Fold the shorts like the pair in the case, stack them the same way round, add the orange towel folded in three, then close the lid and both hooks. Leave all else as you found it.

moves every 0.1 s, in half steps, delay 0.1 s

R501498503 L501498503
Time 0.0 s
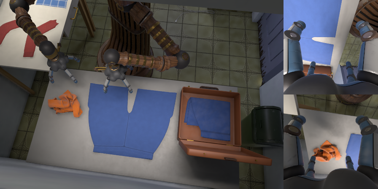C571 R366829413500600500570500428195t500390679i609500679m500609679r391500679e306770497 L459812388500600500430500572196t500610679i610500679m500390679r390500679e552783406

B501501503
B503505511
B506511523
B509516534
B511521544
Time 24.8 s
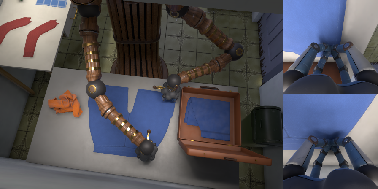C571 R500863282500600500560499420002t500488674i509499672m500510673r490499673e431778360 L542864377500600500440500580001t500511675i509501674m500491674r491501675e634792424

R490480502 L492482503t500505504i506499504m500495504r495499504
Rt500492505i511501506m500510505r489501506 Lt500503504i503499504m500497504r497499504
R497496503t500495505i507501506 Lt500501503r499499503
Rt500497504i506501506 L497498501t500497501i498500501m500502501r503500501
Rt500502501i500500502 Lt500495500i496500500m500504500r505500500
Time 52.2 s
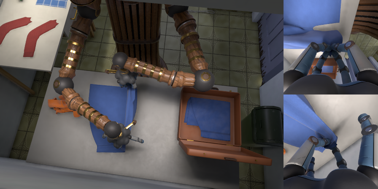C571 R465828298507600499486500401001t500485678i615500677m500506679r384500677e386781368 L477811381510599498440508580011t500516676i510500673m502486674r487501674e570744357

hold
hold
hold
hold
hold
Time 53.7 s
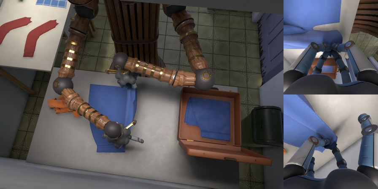C571 R466828298507600499486500401001t500485678i615500677m500506679r384500677e385780367 L477811381510599498440507580011t500516676i510500673m502486674r487501674e571745359

R520498498e518492494 L522498501 B498490500
R522498499498500499500e518490493 L524498499 B498489500
R523498497 L524500499 B498488500
R525500498 L526500500 B498487500
R526498496 L527498498 B498487500
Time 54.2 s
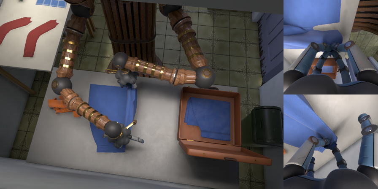C571 R466828298507600499486500401001t500485678i615500677m500506679r384500677e384779366 L477811381510599498440507580011t500516676i510500673m502486674r487501674e571745363

R528498497 L528498497 B498487500
R529498497 L529498497 B497486500
R529498497 L531498498 B497485500
R529496497 L530498500 B497485500
R530498496 L531498498 B497484500
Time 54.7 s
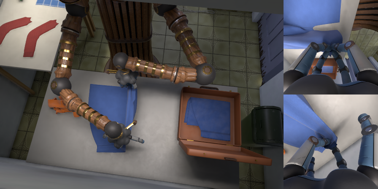C571 R466828298507600499486500401001t500485678i615500677m500506679r384500677e383778366 L478811381510599498440507580011t500516676i510500673m502486674r488501674e572745366

R532500496 L532498496e536494518 B497484500
R532498496 L532498496 B498484500
R532496496 L534498497 B498484499
R533498494e533486490 L534498497 B497483500
R531498494 L532498496 B497483500
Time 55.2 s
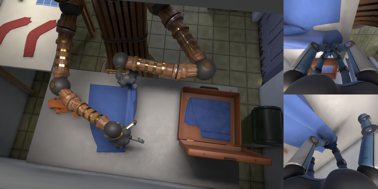C571 R466828298507600499486500401001t500485678i615500677m500506679r384500677e382775365 L478811381510599498440507580011t500516676i510500673m502486674r488501674e574744374

R531496498 L531498498 B497483500
R531498498 L531498498 B497483500
R532498496 L534498497 B497483500
R532498496 L532498496 B497484500
R530498496 L531498498 B497484500
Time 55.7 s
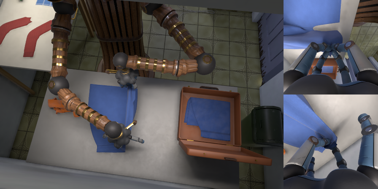C571 R466828298507600499486500401001t500485678i615500677m500506679r384500677e381774365 L478811381510599498440507580011t500516676i510500673m502486674r488501674e574745381

R530498496 L531498498 B497484500
R530496496 L529496497 B497484500
R528498497 L527496498e525492522 B497485500
R527498498 L527498498 B497485499
R525498498 L527498498 B497486499
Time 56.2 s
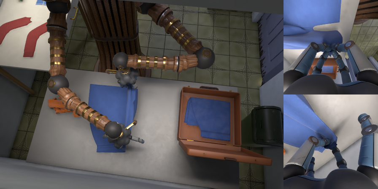C571 R466828298507600499486500401001t500485678i615500677m500506679r384500677e382771366 L478811381510599498440508580011t500516676i510500673m502486674r488501674e573744390

R525498498e531484498 L524498499 B498486500
R523498497 L524498499 B498487500
R521498496 L522498499 B498488500
R520498498 L520498500 B498489500
R520496500 L520498500 B498489500
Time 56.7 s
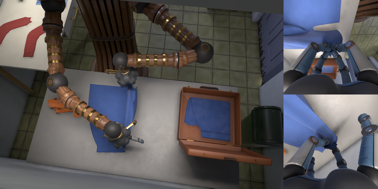C571 R466828298507600499486500401001t500485678i615500677m500506679r384500677e382769367 L477811381510599498440507580011t500516676i510500673m502486674r487501674e573744396

R518498499 L518498499 B498490500
R514498497 L515498500 B498491500
R513498499 L513498499 B499492500
R511498500 L513498501 B499492500
R509498499 L511498500 B499493500
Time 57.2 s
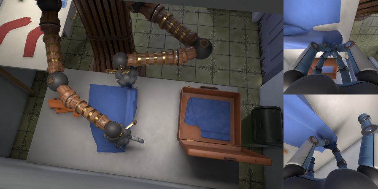C571 R466828298507600499486500401001t500485678i615500677m500506679r384500677e382767368 L477811381510599498440507580011t500516676i510500673m502486674r487501674e572744402

R509498499 L508498501 B499495500
R506496501 L506496502 B499496500
R504496500 L506498502 B499497500
R502498501 B500498500
L499498502
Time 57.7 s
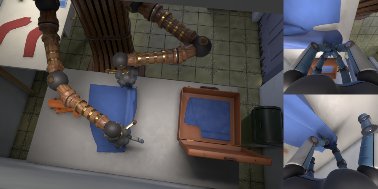C571 R466828298507600499486500401001t500485678i615500677m500506679r384500677e383766369 L477811381510599498440507580011t500516676i510500673m502486674r487501674e571744405

R497498501
hold
hold
hold
R497498503
hold
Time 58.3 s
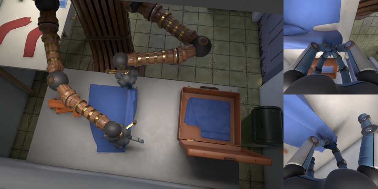C571 R466828298507600499486500401001t500485678i615500677m500506679r384500677e383766369 L477811381510599498440507580011t500516676i510500673m502486674r487501674e571744405

R497496503 L496496500
R492494503499500497500 L493488501499500497500e492474488
R489492504500500496500 L488480502500500496500e486452483
R485492504499500493500 L482474501501500494500e480450476
R486490507499500493500 L480474500499500493500e472454473
R484490506499500491500 L480474500499500493500
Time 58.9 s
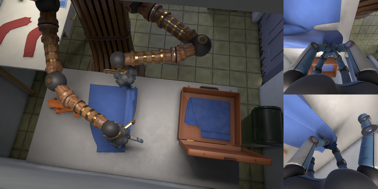C571 R464827298510599498486499401001t500485678i615500677m500506679r384500677e377768368 L475807380514599498440510580011t500516676i510500673m502486674r487501674e566733399

R483494508499500491500 L480474502499500493500
R482492506499500491500 L478472501499500491500
R482492507498500490500 L473474502499500491500e458462467
R477494508498500488500 L469476502499500491500e452440469
R475494507498500488500 L466478503498500488500e444434467
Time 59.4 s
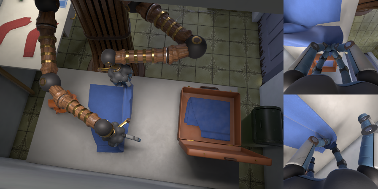C571 R460825300519598496486499401001t500485678i615500677m500506679r384500677e366773369 L469800380521598497441515580011t500516676i510500673m502486674r487501674e556722391

R475494507498498488500 L463482504498500488500e439454465
R475496507499498487500 L461486505498500488500
R473500506499500487500 L458492506498500488500
R472502505498500488500 L453502508498500488500
R469504506498500488500 L446510509498500488500
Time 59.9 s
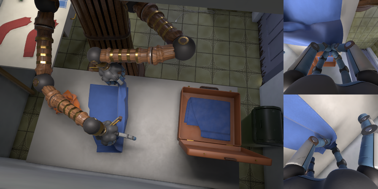C571 R455825301529596496486500401001t500485678i615500677m500506679r384500677e357779371 L461797381531595495443522579011t500516676i510500673m502486674r487501674e541714383

R465506507498500488500 L440516513498500488500
R463512506498500488500 L435524514498500488500e392482462
R465514507498500488500 L431530514498500488500e385472468
R464518508499500487500 L428534515498500488500e383496469
R465520507499500487500 L428540517498500488500e389524470
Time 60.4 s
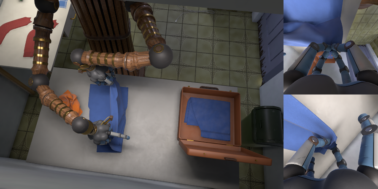C571 R445828302540591494487499401001t500485678i615500677m500506679r384500677e343790378 L443804383543590494446531579011t500516676i509500673m502486674r487501674e507711370

R465522505498500488500 L430544516498500488500e391536475
R467522506498500488500 L437546514498500488500e393528485
R469522506498500488500e469530526 L442548514498502488500e393506496
R472518505498500488500e475524524 L448546515498502490500e405512498
R476516505498500490500 L455544513499500493500e425532498
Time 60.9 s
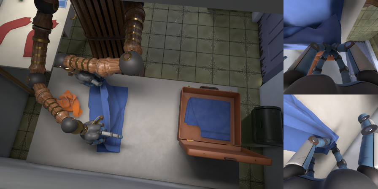C571 R436834303551586493487500401001t500485678i615500677m500506679r384500677e334800386 L426817386554584493451538578011t500516676i509500673m501486674r487501674e477716367

R481518505499500493500 L463544510500500496500e444540498
R481518503500500496500 L470546509499500497500
R483516504500502496500 L472548510499500497500
R483516504 L474548511499502497500
R486516503499500497500 L474548511499502497500
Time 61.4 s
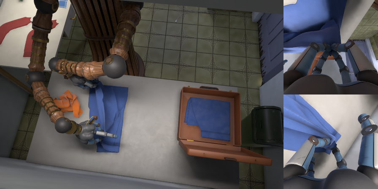C571 R431838304556583493487500401001t500485678i615500677m500506679r384500677e330805391 L417828388559581492453542578011t500516676i509500673m501486674r487501674e464725367

R488514503499500497500 L476548509499500497500e461538505
R488514502499500497500 L481546509501500498500
R488512502499500497500 L483544508501500498500
R491514501499502497500 L486542507
R493512501499502497500 L488540508500502500500
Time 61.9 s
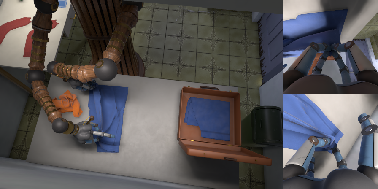C571 R427843305558581492487500401001t500485678i615500677m500506679r384500677e328808394 L410841390562578492455544577011t500516676i509500673m501486674r487501674e453736369

R495510502499500497500 L492538509501502498500
R496506500499500497500 L492534508501500498500e477526508
R497506501499502497500 L493530506
R497506501 L495524507500500500500
R500504500 L499518506i478500485
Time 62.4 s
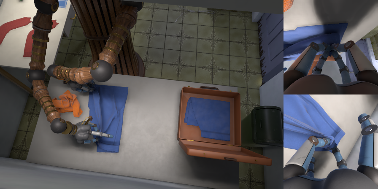C571 R425846305561579492487500401001t500485678i615500677m500506679r384500677e327811397 L407851390564577491456546577011t500516675i509500673m501486674r487501674e447743371

hold
R503498499 L502502505
hold
hold
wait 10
R507492499 L509490504
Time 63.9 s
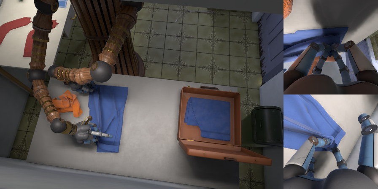C571 R424847305561579492486500401001t500485678i615500677m500506679r384500677e327812398 L407854390564576491456546577011t500516676i509500673m501486674r487501674e446745371

R510488498 L516480503503500503500
R514486497499500502500 L524472499
R516484498 L529470499503500503500
R519482497501500503500 L531466498503500503500
R519482497 L535464495502500505500e544466488
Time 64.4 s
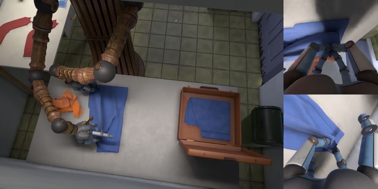C571 R427844305560580492487500401001t500485678i615500677m500506679r384500677e329810395 L412848389562578491455544578011t500516676i509500673m501486674r487501674e454740368

R520480498498502504500 L537460494
R522478499498502504500 L541456496500500504500
R522478499500500504500 L544454495502498505500
R523476497500500504500e512474472 L546452494502498505500
R527476498500500504500 L547452492
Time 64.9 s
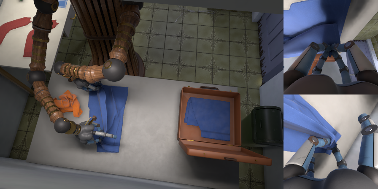C571 R432839304557582492486500401001t500485678i615500677m500506679r384500677e331805390 L422837387558581492453541578011t500516676i509500673m501486674r487501674e470729366

R527476498500500504500 L547450492501500503500e561454500
R527474498500500504500 L549448493502500505500
R529472499500500504500 L551448493502500505500
R531472498500500504500 L553448492502500505500
R532474496500500504500 L554448491502500505500
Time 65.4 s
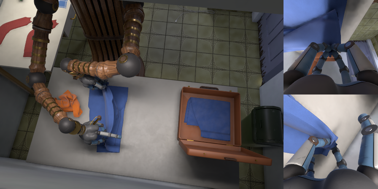C571 R439833303554584492486500401001t500485678i615500677m500506679r384500677e336799384 L435823385554584493451538579011t500516676i509500673m501486674r487501674e489716367

R532474496499502506500 L553448492502498505500e577454518
R533472499499500506500 L553448492502498505500e577452522
R533472499500500504500 L555448493501500507500
R536472498500500504500 L555448493501500509500
R538470497500500504500 L557446494501500509500e595474537
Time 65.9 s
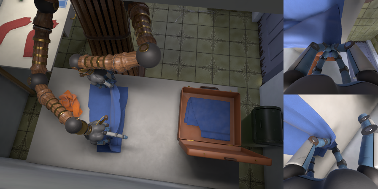C571 R447827301550586493486500401001t500485678i615500677m500506679r384500677e342793379 L448811382548587494449534579010t500516676i509500673m501486674r487501674e507705372

R540468498500500504500 L558444492501498507500e602500535
R540470498 L558444492503498508500e598504540
R541470496498500504500 L555448493503500508500
R538470497500500504500 L553450494501500509500
R536472498500500504500e538462482 L548456494501500509500
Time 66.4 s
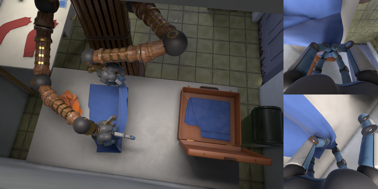C571 R458819300546588493486500401001t500485678i615500677m500506679r384500677e352785374 L464796380540592495446528580010t500516676i509500673m501486674r487501674e534700384

R531478498 L543462497501500507500
R527480498499502502500 L535470495501498507500
R522486499498500504500 L528478497501498507500
R516490498498500504500 L522486499502500505500
R513498501 L517496501501500503500
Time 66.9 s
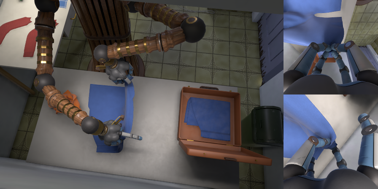C571 R466814299543590494486500401001t500485678i615500677m500506679r384500677e360777370 L475787378532595496443522579010t500516676i509500673m501486674r487501674e552698397

R509506499 L511504500
R506512501 L508510501
R506514502 L507516503
R506518502500500500500 L506520502
R506520502 L505520504
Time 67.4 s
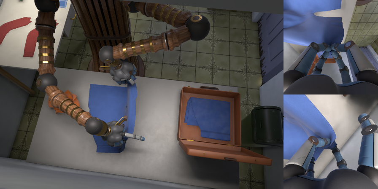C571 R470816298542590494486500401001t500485678i615500677m500506679r384500677e364777370 L479789377530595497443521580010t500516676i509500673m501486674r487501674e557700400

R502520501 L503520503
R500518500 L500520504
R499516502 L498518504
R499512502 L498514504e502508496
R499506502 L498506504e501502498
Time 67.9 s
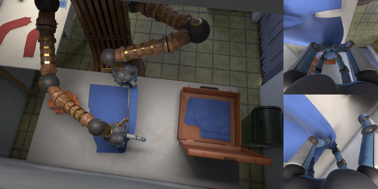C571 R471823298542591494486500401001t500485678i615500677m500506679r384500677e365780371 L480796378530595497443521580010t500516676i509500673m501486674r487501674e557704399

R498500504 L498500504
hold
hold
hold
hold
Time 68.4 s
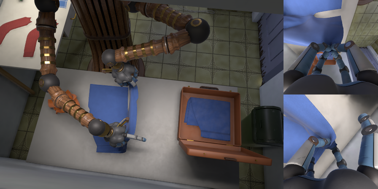C571 R471823298542590494486500401001t500485678i615500677m500506679r384500677e365780371 L480797378530595497443521580010t500516676i509500673m501486674r487501674e557704399

hold
hold
hold
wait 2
R495500502 L492504503
R490504502 L485508504499500497500
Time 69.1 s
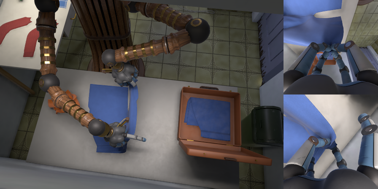C571 R471823298542590494486500401001t500485678i615500677m500506679r384500677e365780371 L480797378530595497443521580011t500516676i509500673m501486674r487501674e557704399

R488506503 L478512506
R485506504 L475514507500500496500
R485508504499500497500 L473518506498500495500
R485508504 L471518507498500495500
R482508506e489502500 L470520509500500496500
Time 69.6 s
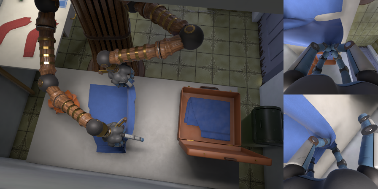C571 R468826298543590493486500401001t500485678i615500677m500506679r384500677e362783373 L474802379534594496444524579011t500516676i509500673m501486674r487501674e548706390

R482510506 L468524508500500496500
R481512505501500498500 L464526508498500495500
R480514507 L461528509499500493500
R476514505 L459530509499500493500e439514461
R476514505499500497500 L457530510499500493500e436518462
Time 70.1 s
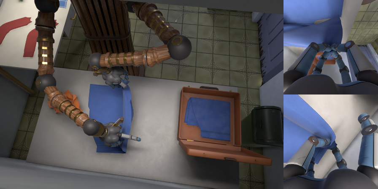C571 R463830299544590494486500401001t500485678i615500677m500506679r384500677e357786374 L465810380540592495445528579011t500516676i509500673m501486674r487501674e534710380

R476514505 L456532512499500493500
R475516507501500498500 L456534512499500493500
R475516507 L455534509497500492500
R474516504501500498500 L452536510499502493500
R473518506 L452538510499502493500
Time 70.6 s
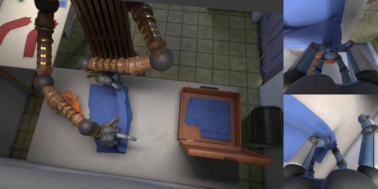C571 R456835300546589494486500401001t500485678i615500677m500506679r384500677e351792377 L453820382547588494448533579011t500516676i509500673m501486674r487501674e514719370

R473518506499500497500 L454538511497500492500e425530477
R473516506 L454538511499500493500
R473516506 L452536510498500495500
R475518507 L454538511498500495500
R476516505501500498500 L456538512498500495500
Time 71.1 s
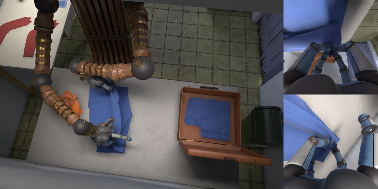C571 R450839301547588493486500401001t500485678i615500677m500506679r384500677e347796380 L441829384552585493450538578011t500516676i509500673m501486674r487501674e498726366

R476516505e483508508 L456536512500500496500
R474516504 L459536511500502496500
R476514505498500499500 L459534511498502495500
R478514506 L460534511498500495500e441526501
R479514504 L463532510500500496500
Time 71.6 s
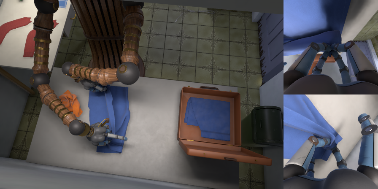C571 R443844302548587493486500401001t500485678i615500677m500506679r384500677e341800384 L429839386557582492453541578011t500516676i509500673m501486674r487501674e480737364

R481514503501500498500 L463530510500500496500
R483512504 L466530509500500496500
R483510504 L470526509499500497500
R486510503 L472524510499500497500
R488508502498500499500 L474522511499502497500
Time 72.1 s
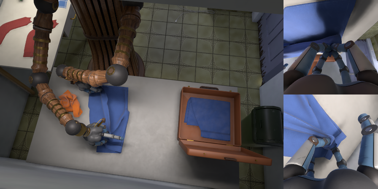C571 R437849303549587494486501401001t500485678i615500677m500506679r384500677e337803387 L419848388562578492454544577010t500516675i509500673m501486674r487501674e464746366

R488508502 L478520510
R488506502 L479516508500500500500
R491504501 L482514507501500498500
R494502499 L486512507
R498500499 L493506506500500500500
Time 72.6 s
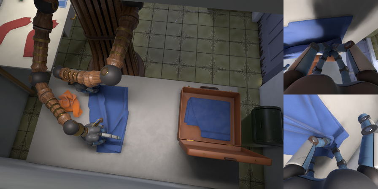C571 R434851304549587494487500401001t500485678i615500677m500506679r384500677e335805389 L414853389564576491456546577010t500515675i509500673m501486674r487501674e457750368

hold
hold
hold
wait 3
R492496499t500518488i503500499m500472478r497500499 L491500507t500487492i483500488m499519487r519499487e493498501
R482498501t500499496i515500492m500499493r487500493 L479500508t500504498i503500498m499500497r500499497e481498505
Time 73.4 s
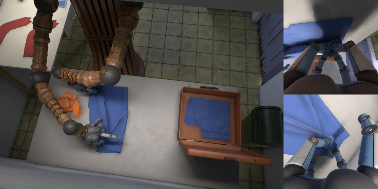C571 R434851304549587494487500401001t500485678i615500677m500506679r384500677e335805390 L414854389564576491456546577010t500515675i509500673m501486674r487501674e456751368

R477498503t500479500i524500485m500527500r479500488 L474500511t500521502i527500504m499478503r477499503
R477498503t500474501i521500486m500534502r478500486 L475502509t500524503i533500506m499471505r469499505
R479500504t500473502i515500489m500533503r482500487 L478502506t500523504i530500506m499471505r471499505
R478500506t500488501i509500493m500521502e485498504 L479502504i515500502m500486502r485500502
R478498506t500497501m500510501 L478502506t500505501r495500501
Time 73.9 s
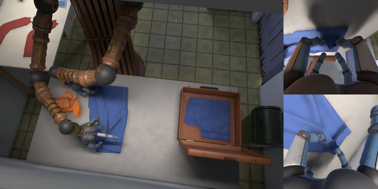C571 R427851305549587493486500401063t500455678i642500661m500538678r357500660e330807392 L406855390564576491456546577067t500542679i542500679m500456679r457500678e449752371

R476498505 L476502505t500501500i501500500m500501500
R478500506t500501500 L476504505m500501500
R480500507 L479504504r501500500
R488498503 L489500504
R497498503500500500500
